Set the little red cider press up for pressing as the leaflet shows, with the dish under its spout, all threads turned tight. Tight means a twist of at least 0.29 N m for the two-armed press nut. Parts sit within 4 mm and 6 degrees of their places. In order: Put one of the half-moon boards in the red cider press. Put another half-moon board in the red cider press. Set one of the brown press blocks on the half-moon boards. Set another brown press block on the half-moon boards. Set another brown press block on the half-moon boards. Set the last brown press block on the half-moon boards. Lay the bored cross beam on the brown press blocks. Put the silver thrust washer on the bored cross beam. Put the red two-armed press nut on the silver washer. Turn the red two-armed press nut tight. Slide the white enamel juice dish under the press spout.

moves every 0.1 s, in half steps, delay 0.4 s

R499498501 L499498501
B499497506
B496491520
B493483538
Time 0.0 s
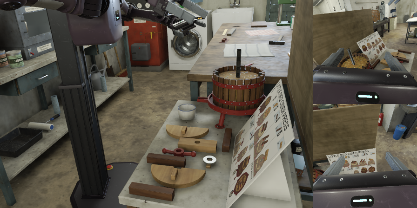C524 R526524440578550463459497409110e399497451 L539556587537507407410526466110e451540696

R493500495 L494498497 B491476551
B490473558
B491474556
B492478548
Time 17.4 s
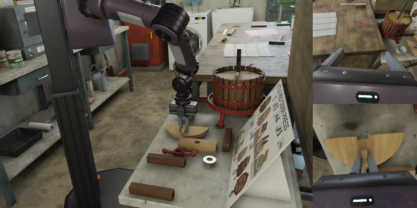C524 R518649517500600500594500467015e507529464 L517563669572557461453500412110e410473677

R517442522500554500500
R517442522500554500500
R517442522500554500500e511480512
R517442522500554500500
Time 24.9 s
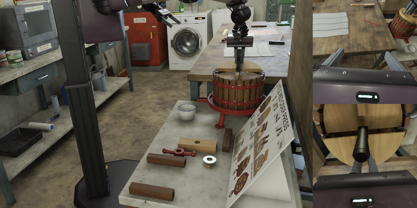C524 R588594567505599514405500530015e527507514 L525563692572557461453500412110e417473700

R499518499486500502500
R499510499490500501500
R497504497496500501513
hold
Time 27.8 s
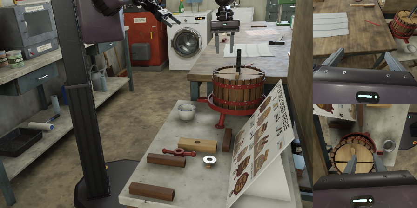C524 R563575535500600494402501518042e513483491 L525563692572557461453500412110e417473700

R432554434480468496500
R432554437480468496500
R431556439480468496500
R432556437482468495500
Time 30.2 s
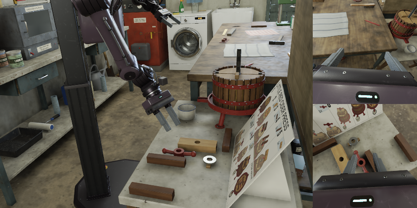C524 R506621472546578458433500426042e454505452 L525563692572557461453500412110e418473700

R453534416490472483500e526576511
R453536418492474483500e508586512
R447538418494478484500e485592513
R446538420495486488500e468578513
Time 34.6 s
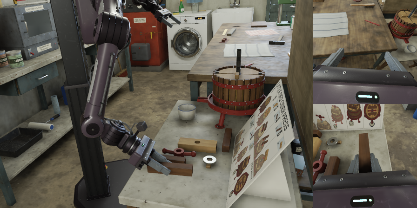C524 R500640437580557481477500403027e465529454 L525563692572558461453500412110e418474700

R580456565500466500500
R579454563500466500500
R576450563500466500500
R573448563500466500500
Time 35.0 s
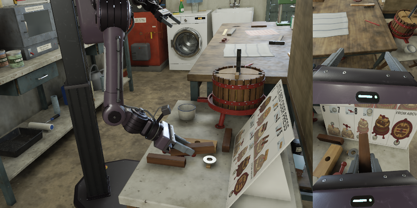C524 R520632451582557502502500400027e468517453 L525563692572557461453500412110e418474700

R572444564501466499500
R569442564501466499500
R565440563500468500500
R563438567500468500500
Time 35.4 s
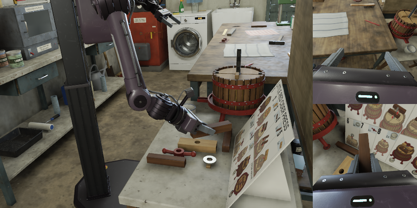C524 R540621466578557525531500405027e467508453 L525563692572558461453500412110e418473700

R560440569500468500500
R559446574500470500500
R556452579500470500500
R554456583500468500500
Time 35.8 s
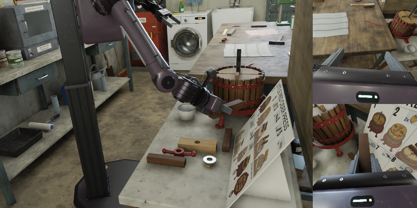C524 R556609480569557545554500416027e467504453 L525563692572558461453500412110e418473700

R551464589500468500500
R548472592500470500500e554576521
R544480596500470500500
R540484601500470500500
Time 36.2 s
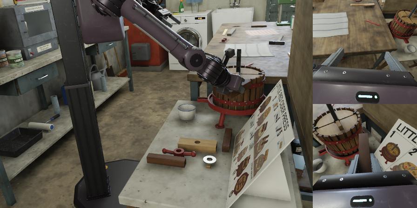C524 R570597497556557560573500431027e469508453 L525563692572557461453500412110e418473700

R536492602499474501500
R536492602499478501500
R533498599500482500500
R530502592499488499500
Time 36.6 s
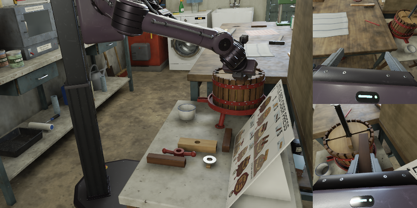C524 R582590517541557572587500451027e480524458 L525563692572558461453500412110e418473700

R518506570
R506508546500500500500
R499506520
hold
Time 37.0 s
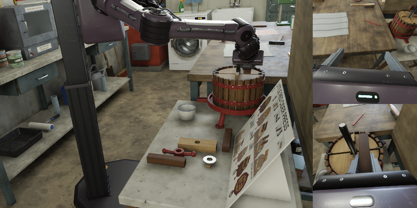C524 R590589537528557577594501466027e498533470 L525563692572558461453500412110e417473700

hold
hold
R497512500
R497526500
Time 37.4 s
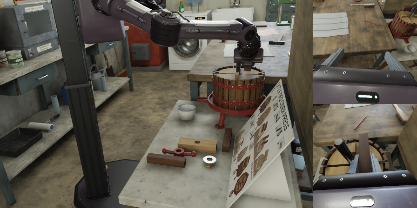C524 R594591551525558578595500469027e503535476 L525563693572557461453500412110e417473700

R497532500501500499500
R499528499
R499522499
R497516500500500500510
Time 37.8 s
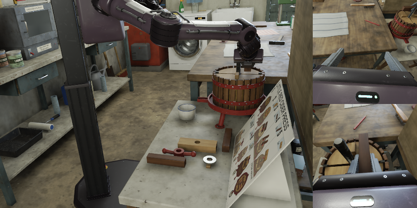C524 R593592551525557578595500469027e503536476 L525563692572557461453500412110e417473700

R497508500500500500508
hold
hold
hold
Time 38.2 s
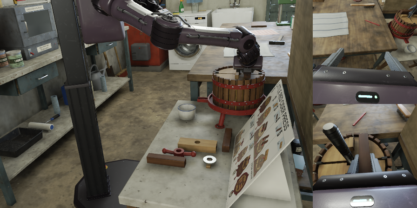C524 R594599551526557578595500469027e504538478 L525563692572557461453500412110e417473700

hold
hold
hold
hold
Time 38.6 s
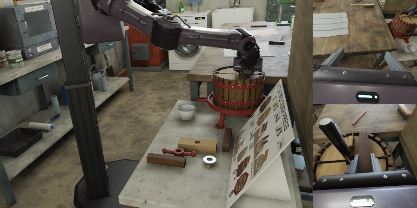C524 R593600551525557578595500469035e504538479 L525563692572557461453500412110e417473700

hold
R496496498
hold
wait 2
R495482491
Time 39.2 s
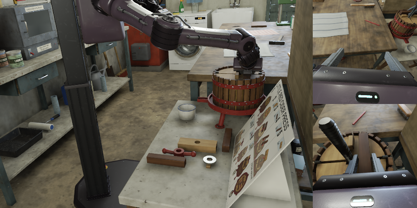C524 R593600551525557578595500469035e504538478 L525563692572557461453500412110e417473700

R491466481
R487452468
R481450461
R469460442499500501500
R454480426496500501503
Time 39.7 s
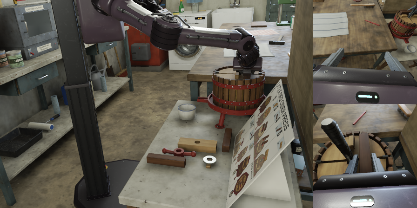C524 R593599550525557578595500469035e503538477 L525563692572557461453500412110e417473700

R447502415493500501500
R446522414491500502500
R451546420493498504500
R458564427493498504500
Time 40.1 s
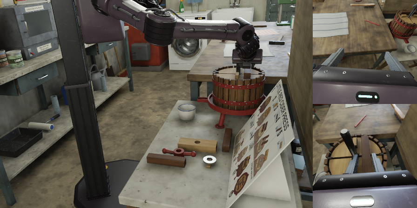C524 R589589541526558578595500469035e498532470 L525563692572557461453500412110e417473700

R461574433490500504500
R461578436490500504500
R459580437490500504500
R458580441491500502500
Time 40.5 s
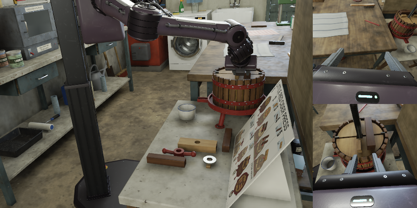C524 R578594523524562574595500469038e487527462 L525563692572557461453500412110e417473700

R459582443490500501500
R460582447490500501500
R464584454491500502500
R472582463494500503500
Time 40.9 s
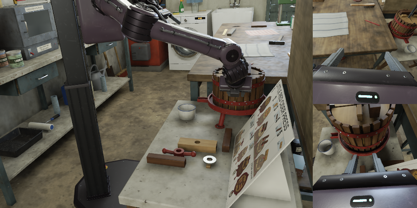C524 R570611508522568570595500469038e484528460 L525563692572557461453500412110e417473700

R483566478496500501500
R492542491
R496520498
hold
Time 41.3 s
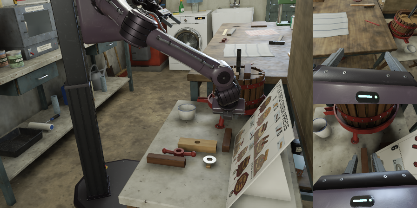C524 R562627498521572566595500469038e484532461 L525563692572557461453500412110e418473700

hold
R499498501
hold
hold
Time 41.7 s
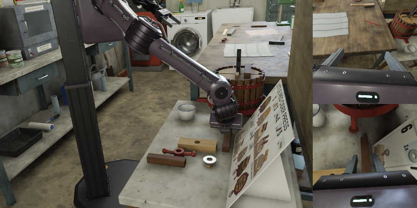C524 R559640493521574564595500469038e486537464 L525563692572558461453500412110e418473700

R499498501
R500498503
hold
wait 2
R498510507
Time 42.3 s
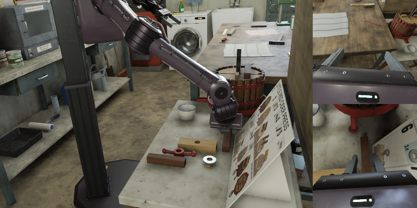C524 R559640494521574564595500469038e486537464 L525563692572557461453500412110e418473700

R501522513
R501534516
R503538516
R502532511
R501522507500502500477
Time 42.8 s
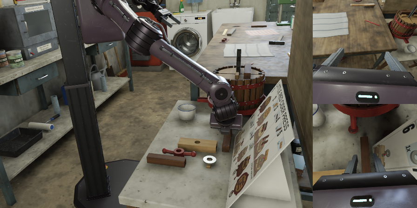C524 R559642495520574564595500469038e486538465 L525563692572557461453500412110e418473700

R500512503
R499504501500500500500
hold
hold
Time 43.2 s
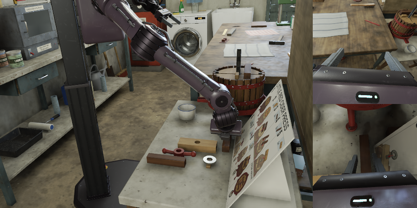C524 R560650498521574564595500469038e489543469 L525563692572558461453500412110e418473700

hold
hold
hold
R497480500
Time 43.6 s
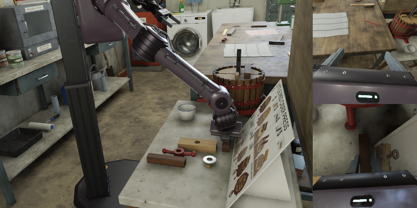C524 R560651498521574564595500469027e490545470 L525563692572557461453500412110e417473700

R496462504
R484448512
R469436525
R457426536
R451420544
R447420548
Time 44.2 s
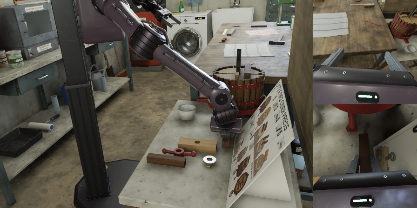C524 R560647498521574563595500469027e488542468 L525563692572558461453500412110e417473700

R447420551
R449420554
R454418553
R463416555
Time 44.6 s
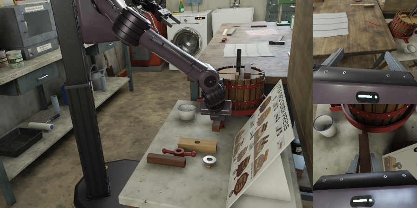C524 R551630507521575563595500469027e478529458 L525563692572557461453500412110e417473700

R476416557
R491414559
R509414557
R530420557
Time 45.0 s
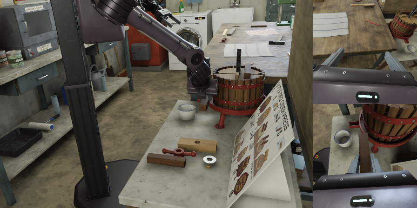C524 R541612518521575563595500469027e471512454 L525563692572557461453500412110e418473700

R545428556
R560442557
R571456554
R582478552
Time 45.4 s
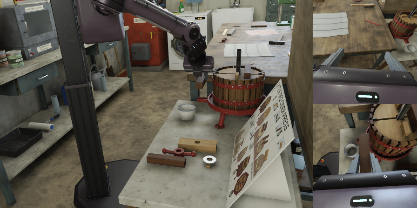C524 R541594531521574563595500469027e468505453 L525563692572557461453500412110e418473700

R587498551
R580514552e582564561
R568524551e571544560
R545524540
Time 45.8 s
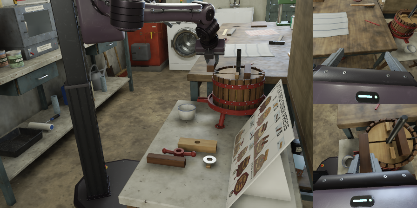C524 R556582543521574564595500469027e477518456 L525563692572558461453500412110e418473700

R521520529
R506512513
hold
R497498497
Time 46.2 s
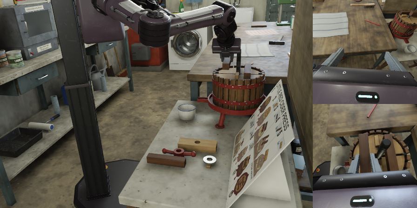C524 R573586555520574564595501469027e495533468 L525563692572558461453500412110e418473700

hold
hold
hold
R497498497
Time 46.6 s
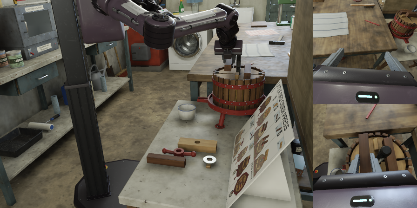C524 R575588557521574564595500469027e498536472 L525563692572557461453500412110e417473700

hold
R497498497
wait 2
R499512499
R497526497
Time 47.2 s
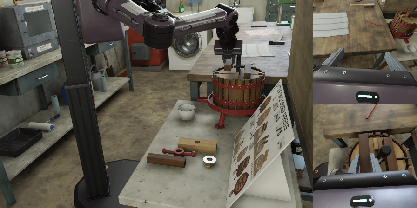C524 R574589557521574564595500469027e498536472 L525563692572557461453500412110e417473700

R497530497
R499526499
R497520500
R497516500501500499510
R497508500501500499508
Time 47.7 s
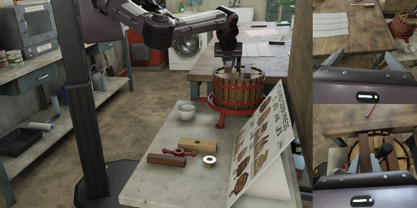C524 R574591557521574564595500469027e498537472 L525563692572557461453500412110e417473700

hold
R499500499
hold
hold
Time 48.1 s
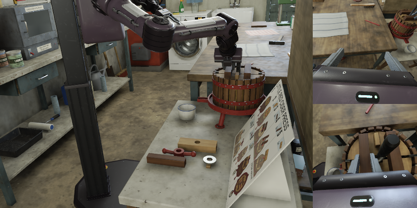C524 R574597557521574564595500469027e497538472 L525563692572557461453500412110e417473700

hold
hold
hold
R495482491
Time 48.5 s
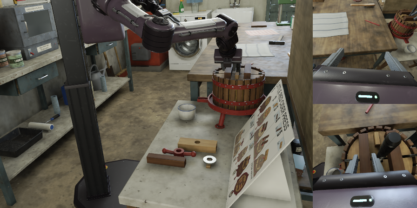C524 R575597557521574564595500469035e497538472 L525563692572557461453500412110e417473700

R492464483
R490452477
R483452469
R465466453
R448488439500500500503
R435508432500504500500
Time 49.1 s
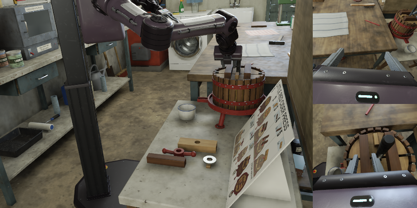C524 R574592555521574564595500469035e496537471 L525563692572557461453500412110e417473700

R430520426503510500500
R430526426503524500500
R431530430503536497500
R433534432504544496500
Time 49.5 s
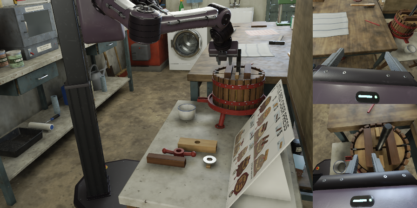C524 R565587544522574564595500468035e488529463 L525563692572557461453500412110e417473700

R435534432506550497500e452412501
R435536432506552497500
R437540430506552495500
R437544430503552494500
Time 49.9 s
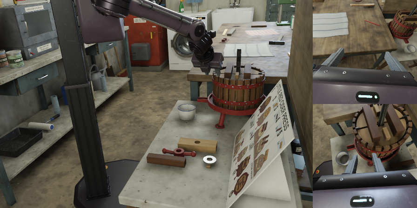C524 R550593528535573559586500449038e470508453 L525563692572557461453500412110e418473700

R435546432503550494500
R437550433503550494500
R437552430502552493500
R438554432500552494500
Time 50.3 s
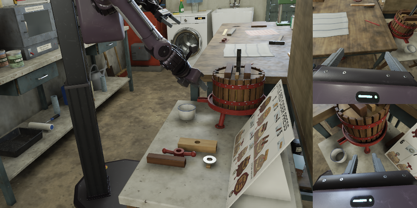C524 R535602513557570543560501420038e462493454 L525563692572557461453500412110e418473700

R438558432500550494500
R440560433500550494500
R438560435499550493500
R439562436499548493500
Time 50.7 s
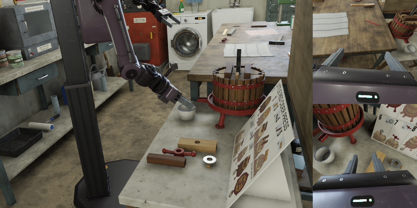C524 R521614498572567519525500403038e464498454 L525563692572557461453500412110e418473700

R439564436500542494500
R442562442499530496500
R446558449497516497500
R458546465499506499500
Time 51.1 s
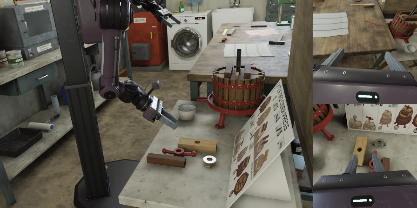C524 R507627483576564490488500401038e467517453 L525563692572557461453500412110e418473700

R473530479
R486514491
hold
R500500500
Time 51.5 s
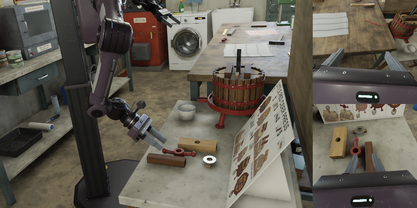C524 R494640471575562476469500405038e466535456 L525563692572557461453500412110e418473700

hold
hold
hold
R507510496
